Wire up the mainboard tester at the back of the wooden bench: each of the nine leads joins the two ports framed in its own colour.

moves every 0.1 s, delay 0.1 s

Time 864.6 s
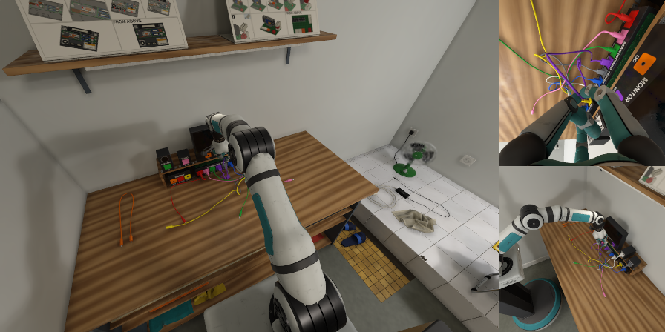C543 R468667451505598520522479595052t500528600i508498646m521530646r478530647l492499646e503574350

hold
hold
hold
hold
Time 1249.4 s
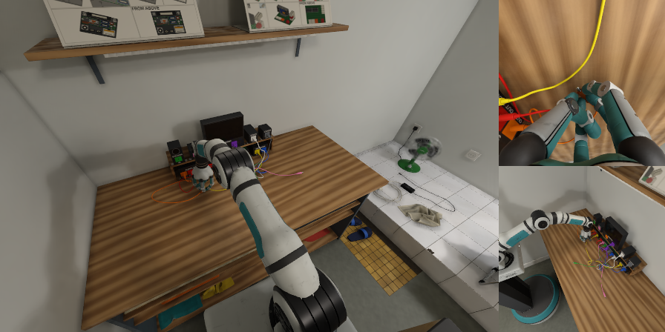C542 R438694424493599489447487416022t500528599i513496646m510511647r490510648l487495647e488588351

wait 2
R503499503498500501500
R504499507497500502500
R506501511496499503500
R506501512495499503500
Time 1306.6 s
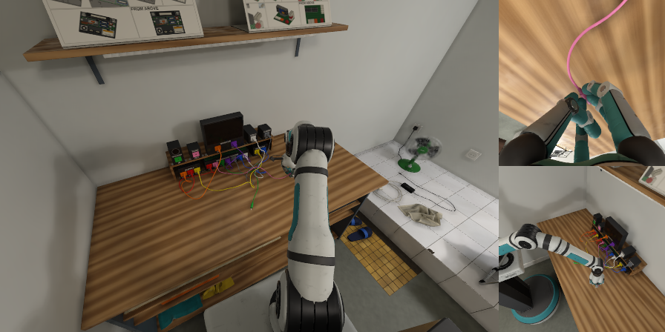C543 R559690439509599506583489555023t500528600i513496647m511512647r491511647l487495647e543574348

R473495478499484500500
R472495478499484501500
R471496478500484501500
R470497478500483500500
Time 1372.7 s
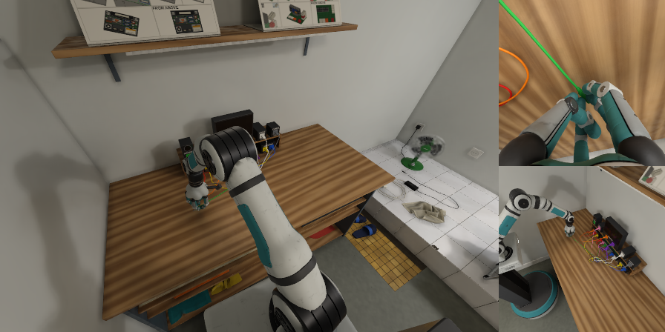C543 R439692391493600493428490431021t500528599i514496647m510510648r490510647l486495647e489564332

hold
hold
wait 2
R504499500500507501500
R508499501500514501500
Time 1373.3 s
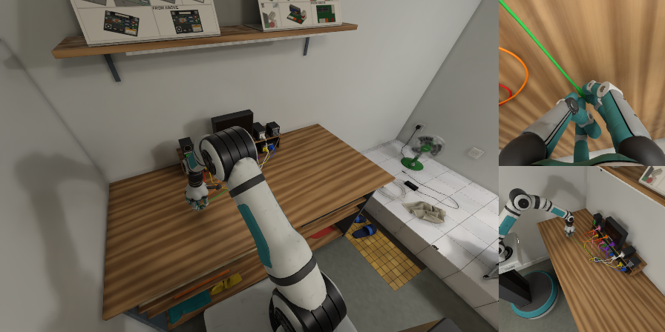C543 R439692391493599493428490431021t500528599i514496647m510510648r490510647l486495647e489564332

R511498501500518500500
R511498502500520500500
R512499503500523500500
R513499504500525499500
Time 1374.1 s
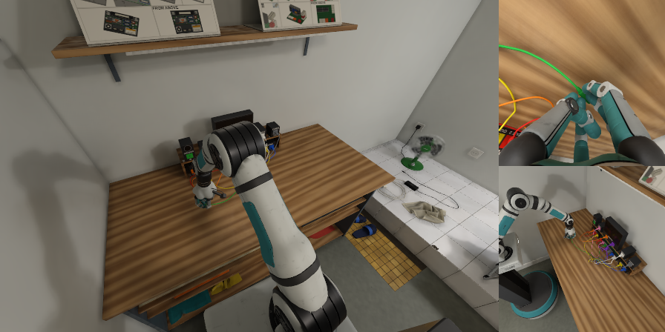C543 R447692393491600498402490482021t500528599i514496647m510510648r490510647l486495647e494560332

R510500508500529500500
R509500509500528499500
R507500509500527499500
R506500509500526500500
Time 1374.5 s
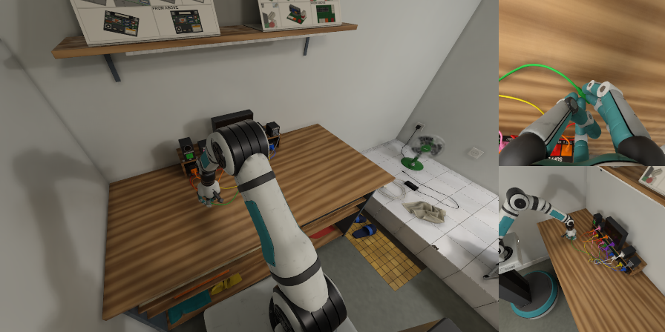C543 R452693397492600503405492529021t500528599i514496647m510510648r490510647l486495647e495560332

R504499509500524500500
R502499508500522500500
R501500507500519499500
R501500506500515500500
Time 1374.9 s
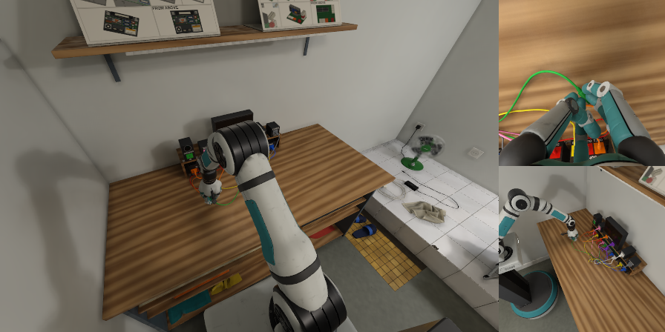C543 R453693401494600505419492558021t500528599i514496647m510510648r490510647l486495647e495561334

R501500503500509500500
hold
hold
hold
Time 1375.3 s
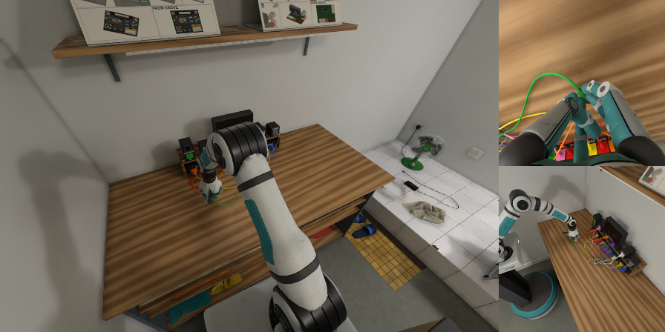C543 R453693403495600506431493572021t500528599i514496647m510510648r490510647l486495647e495562335

hold
R499499505498499499500
R497499510497498498500
R495501516496497497500
R494503520496497496500
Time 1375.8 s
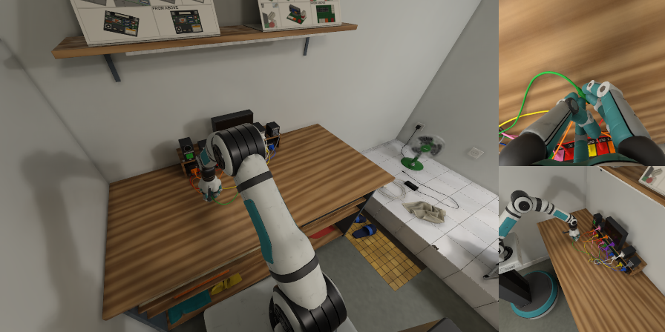C543 R452693405497600503430495572021t500528599i514496647m510510648r490510647l486495647e494564336

R493504524496497496500
R492504523496497496500
R494504519496497496500
R496504515497498497500
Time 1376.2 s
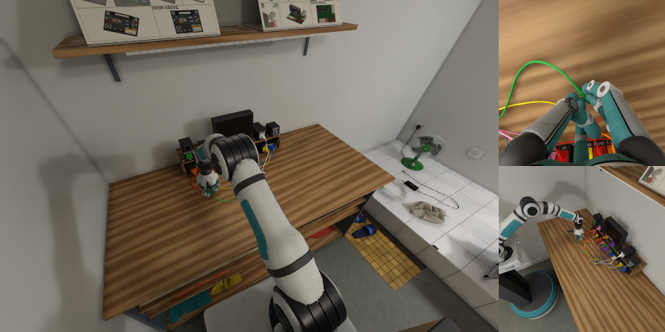C543 R449695413502600498427503569021t500528599i514496647m510510648r490510647l486495647e491576343

R498503510
R499502506
hold
hold
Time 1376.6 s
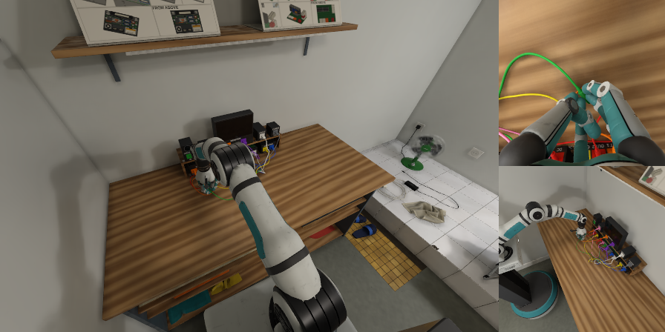C543 R448697419506600494426509567021t500528599i514496647m510510648r490510647l486495647e489584346

hold
hold
R501502500500500499500
R501505500
R501506499
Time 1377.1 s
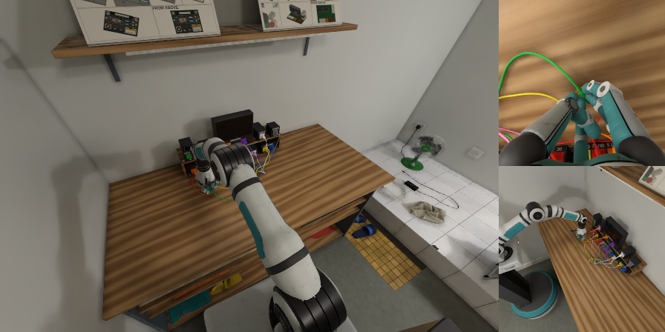C543 R447697420507600494426509567021t500528599i514496647m510510648r490510647l486495647e489585346

R501504499
R501503499
R501502499
hold
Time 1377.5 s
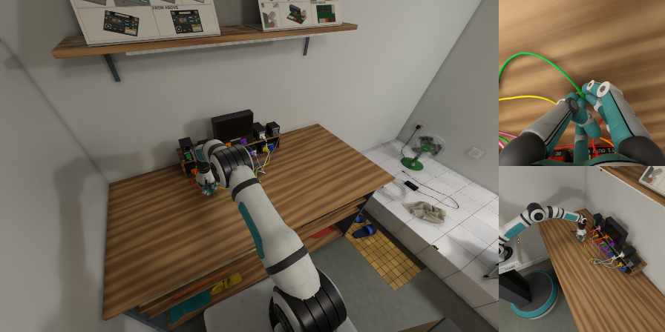C543 R447700420507600494426509567021t500528599i514496647m510510648r490510647l486495647e488587347

hold
Ri502499499m503504500r497504500l498500499
hold
Rt500500501
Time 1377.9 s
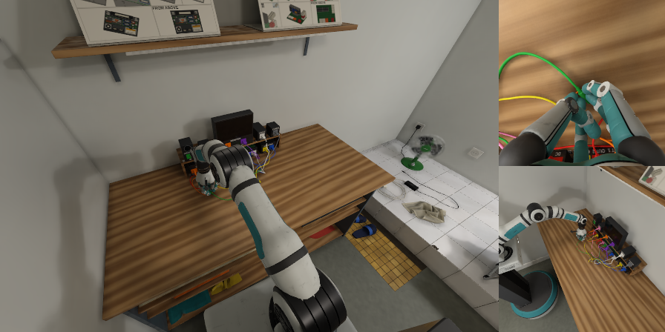C543 R447700420507600494426509567021t500528599i514496647m510510648r490510647l486495647e488587347

R501500500m503504500r497504500
Rm503504500r497505501l500500501
Rm503504501r498503501
Rm501504500r499503500
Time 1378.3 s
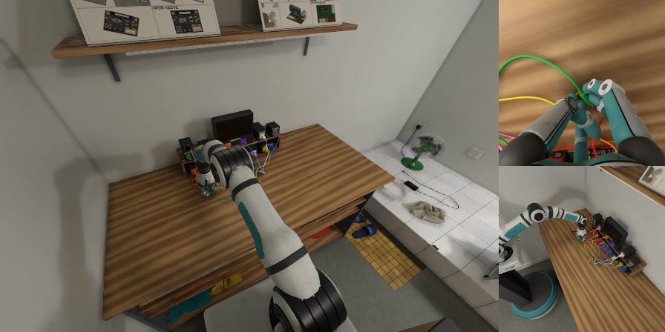C543 R447701420507600494426509567028t500528600i515495646m513514647r487514647l485495646e488587347

Rt500500499r500503500
Rm499502499
Rt500500499r500502500
hold
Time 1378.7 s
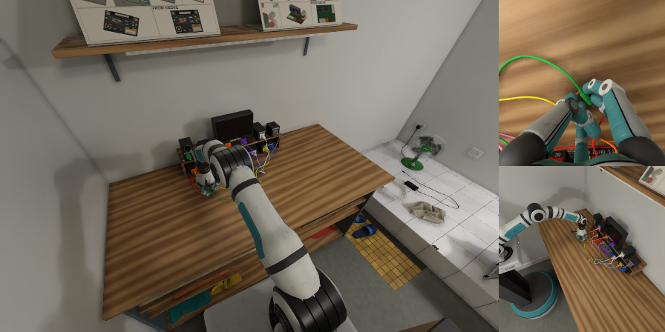C543 R447701420507600494426509567034t500528599i515495646m514518647r486519647l485495647e488587347

Rm500501500
R502499499t500500501
R503499497502503503500
R504500495505506505500
R504500494506506506500
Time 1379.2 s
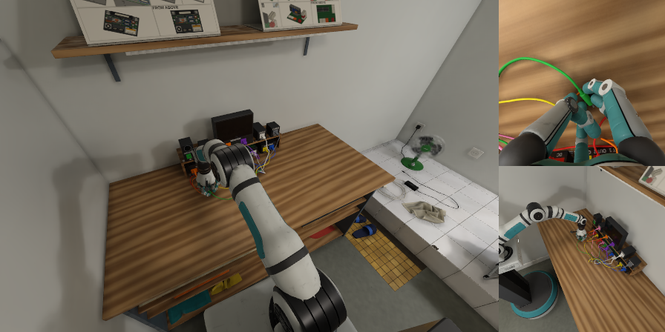C543 R448701419504600496428506569035t500528600i515495646m514519647r486519647l485495647e489585346

R503501496505505505500t500500499
R502501498502503503500
R502502499
hold
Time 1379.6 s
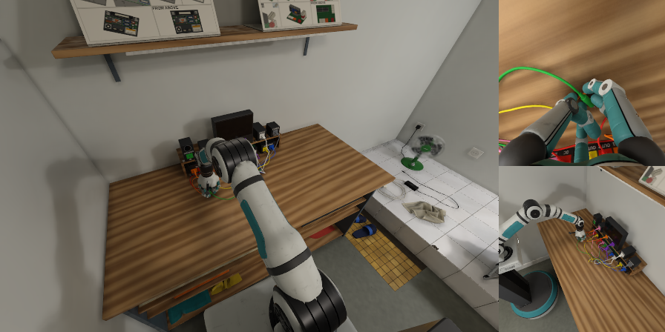C543 R448702418498600501432498573035t500528599i515495646m514519647r486519647l485495647e490579345

Rt500500501
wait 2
Ri495502499m497496500r503496500l505501499
Ri495502500l505501500
Rt500500499m497496500r503496500
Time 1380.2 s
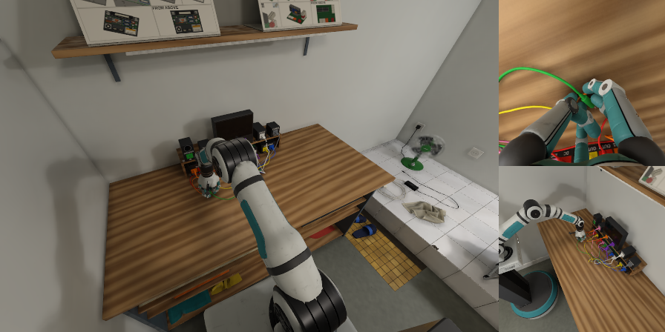C543 R448702418499600501432498573034t500528600i515495646m514519647r486519647l486495647e491580345

Ri495502500m496496500r504496500l505502500
Ri495501500
Ri495501499m495497499r505497499
Ri495501499m493496498r507496498l505502498
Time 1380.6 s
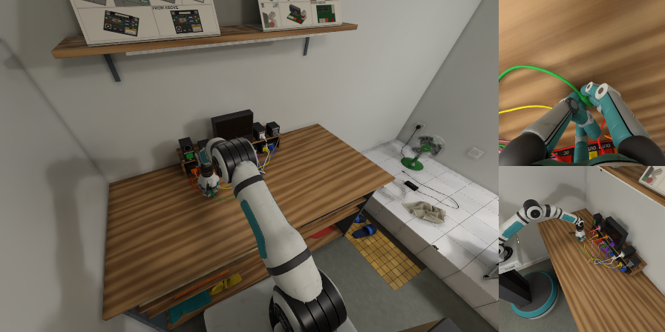C543 R448702418498600501432498573029t500528599i511497647m513516648r488516648l490496647e491580345

Rt500500501i495502499m491494496r509494496l507503496
Rm490494495r510494495l509504495
Ri493503497m490495495r510496495l510505494
Ri498501498m498499498r502499498l503501498
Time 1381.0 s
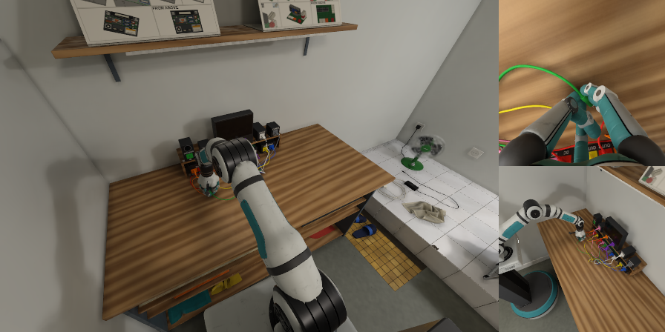C543 R448702418498600501432498573027t500528600i509497648m512514649r488514649l490496648e491579345

Rt500500499i500501499m497500498r503500498l504502497
Ri501501500m496500498r504499498l505502497
R501499499i499501499m494498497r507498497l507503496
R501498499i498502498m491496496r509496496l508504495
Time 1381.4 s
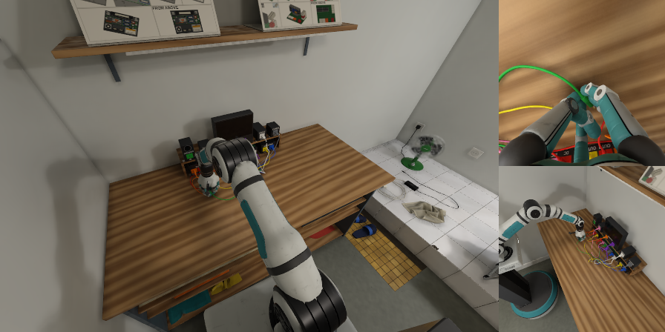C543 R448702418498600501432498573029t500528599i510497648m512515648r488515648l490497647e491580345

R501497499i496502498m489495495r510494495l509504495
R501496500
R501494500
R501493500
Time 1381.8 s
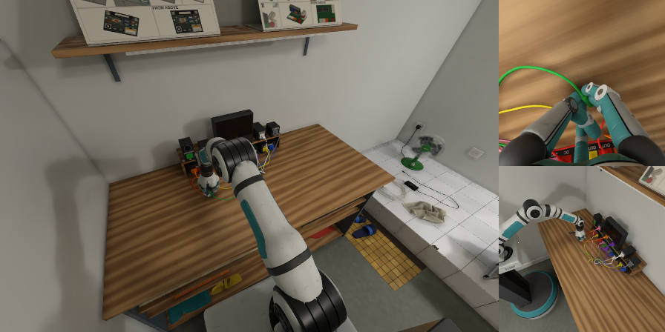C543 R448701418499600501432498573028t500528599i511497648m512515648r489514647l492497647e491579345

R501492499
R501492499
R501494500
hold
